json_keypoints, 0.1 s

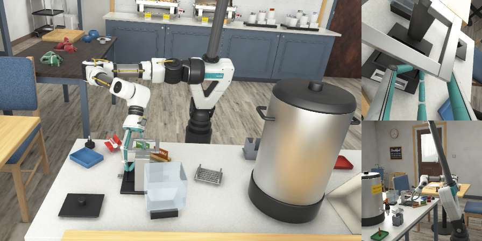R 610 -421 35, 59 -13 -79, -14 -99 5, 0, tips 0 -6 199, 6 3 200, -4 3 200. Base. Camera 1525 -406 700, -88 16 -45, 15 99 8
{"arm": {"points": [539.0, -405.2, 130.4, 611.7, -410.9, 34.5, 608.8, -430.6, 35.6], "thumb": [0.0, -5.8, 199.1], "index": [5.8, 2.6, 199.9], "middle": [-3.9, 3.1, 199.8]}, "base": [0.0, 0.0, 0.000]}

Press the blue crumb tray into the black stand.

{"arm": {"points": [520.8, -430.6, 141.7, 593.1, -439.2, 45.5, 587.8, -462.9, 46.7], "thumb": [0.0, -11.4, 199.1], "index": [9.3, 4.5, 198.9], "middle": [-9.0, 5.5, 199.2]}, "base": [0.0, 0.1, 0.000]}
